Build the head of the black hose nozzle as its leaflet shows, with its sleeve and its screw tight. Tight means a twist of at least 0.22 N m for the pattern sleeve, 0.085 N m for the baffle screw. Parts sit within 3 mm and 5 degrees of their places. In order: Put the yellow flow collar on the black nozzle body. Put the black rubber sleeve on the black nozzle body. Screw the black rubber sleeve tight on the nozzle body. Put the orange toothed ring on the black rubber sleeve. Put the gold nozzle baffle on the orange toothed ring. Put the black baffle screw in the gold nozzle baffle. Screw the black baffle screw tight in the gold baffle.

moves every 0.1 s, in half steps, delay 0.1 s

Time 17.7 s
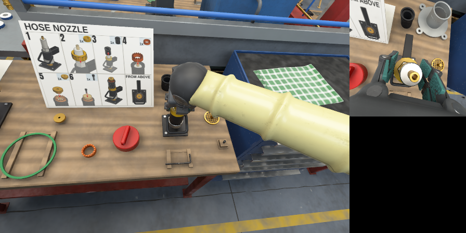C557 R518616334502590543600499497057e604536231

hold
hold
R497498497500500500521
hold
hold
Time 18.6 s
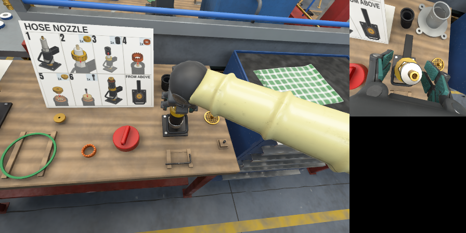C557 R518614334502590543600500495078e603535231

R497426509492528506500e475462503
R496426521490532507500e463456512
R495436531490534507500e458460521
R494450541490534507500
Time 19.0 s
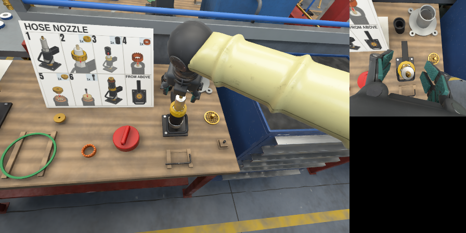C557 R518599337506593536596504473078e599528231

R494462550490534507500
R493476560490534507500
R490486571492532509500
R490498579493532507500e435496559
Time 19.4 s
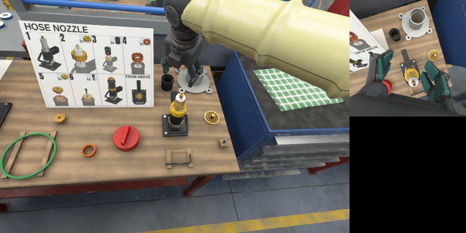C557 R517592349508596526586507449078e587521239

R490510588492532506500e429506568
R489522589490532507500e426514571
R486532584492534509500e429522568
R489540572493534507500e436530561
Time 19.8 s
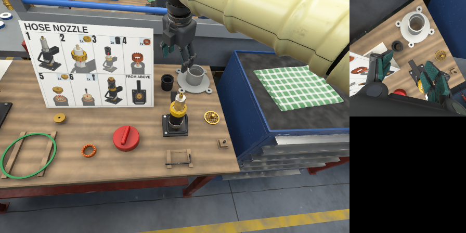C557 R514594368508598516570506429078e571521253

R491550561493532507500
R491560550493532507500
R489570537493534507500
R491580524493534507500
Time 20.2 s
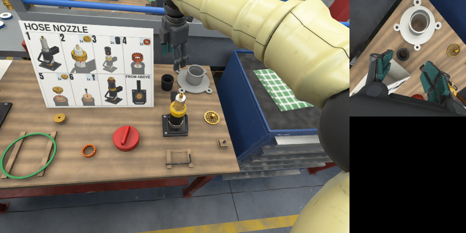C557 R512606381506600507549504413078e558529266

R490588513493532507500
R490580504493528507500e493542524
R493562499494520506500
R497538497497512503500
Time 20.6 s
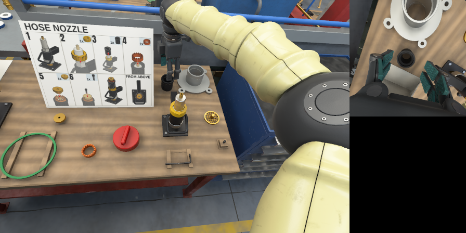C557 R510624383501600500528500404078e552538274

R497514497
R497500500501502501500
R499498499
hold
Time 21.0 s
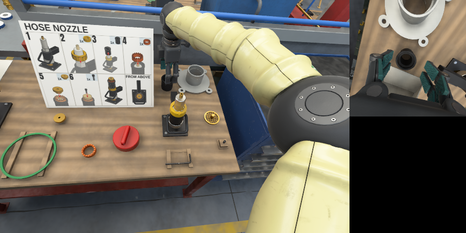C557 R510627383500600500524500403078e552540275

hold
hold
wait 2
R496524504
R493548507
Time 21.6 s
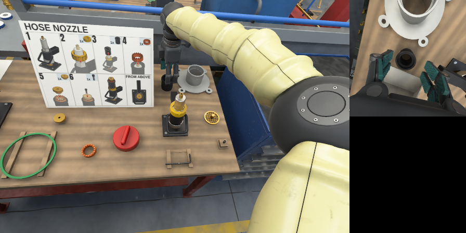C557 R510627383500600500524500403078e553540275

R494554506
R497538503
R499516499
hold
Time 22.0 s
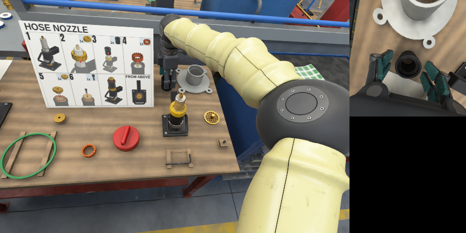C557 R509638384500600499524499403078e551545277

R499498499
hold
hold
hold
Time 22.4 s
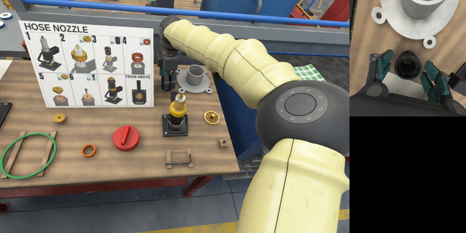C557 R509638384500600500524500403078e551545277

hold
hold
R500498500500500500460
R500498500500500500460
R499500499500500500460
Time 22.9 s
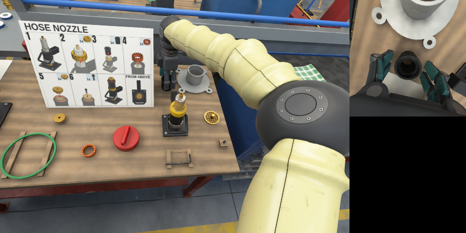C557 R509638384500600500524500403070e551545277

R499500499500500500460
R499500499500500500490
R499500499500500500490
R499500499500500500490
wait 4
R504472501500490500500
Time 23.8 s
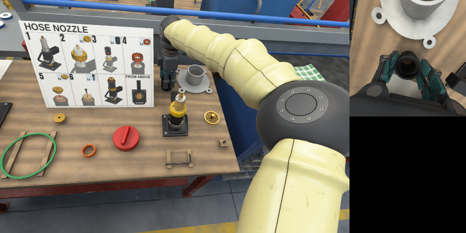C557 R509638384500600500524500403055e551545277

R510440498500478500500e514486488
R514412494500470500500e519476480
R515400487499466499500e519468477
R511394480499464499500e521460473
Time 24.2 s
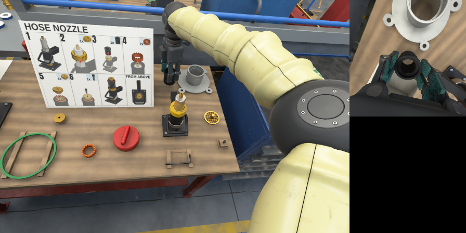C557 R512624384500600500540500409055e553542275

R509398473499464499500e524460470
R509404467500464500500
R509410462500464500500
R509418453499464499500
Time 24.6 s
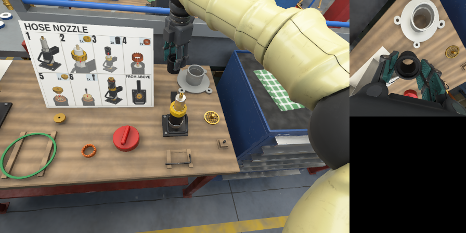C557 R514603378500600500564500423055e559533268

R506428445499464499500
R507438435499464499500e547478457
R507446426497464500500e554484452
R507454418497464500500e557488449
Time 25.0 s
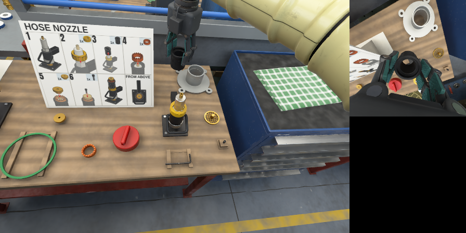C557 R516588365501600501582500443055e568526259

R507464412497464500500
R505476408497464500500
R505486405497464500500
R504504415499464499500e557516458
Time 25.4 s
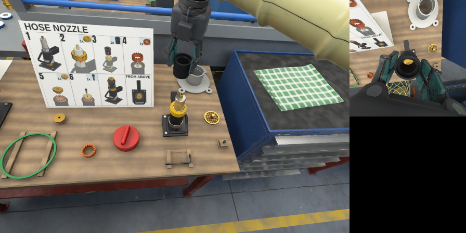C557 R517581346500600501595500468055e581524247

R503522433499464499500e550526471
R501536459497472500500
R500538480497480500500
R498524490
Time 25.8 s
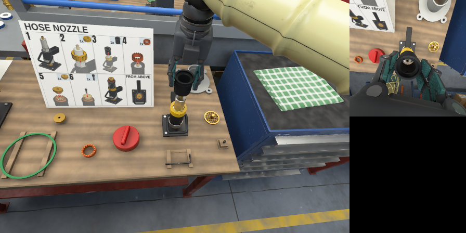C557 R518586334500600500600500491055e592528240

hold
R499498499500500500500
hold
hold
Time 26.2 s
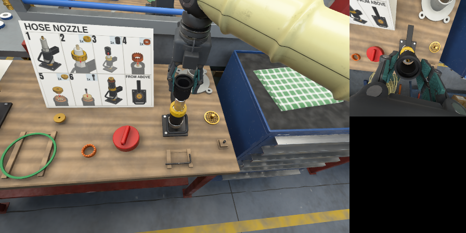C557 R518588333501600500600499494055e593530240

hold
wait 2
R499504496
R498508493
R499510496501500501500
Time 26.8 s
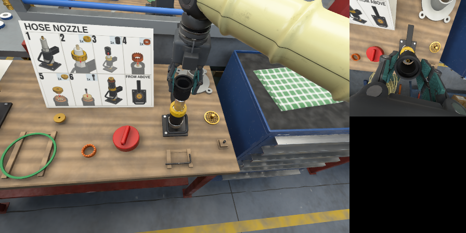C557 R518589333501600500600499494055e593530240

R499508499
R499508499
R499508499
hold
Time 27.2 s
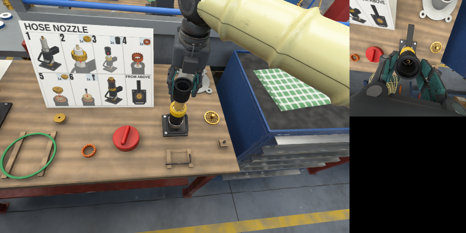C557 R518591332500600500600500494055e594531240

hold
R499500499
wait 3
R497518500
R497538500
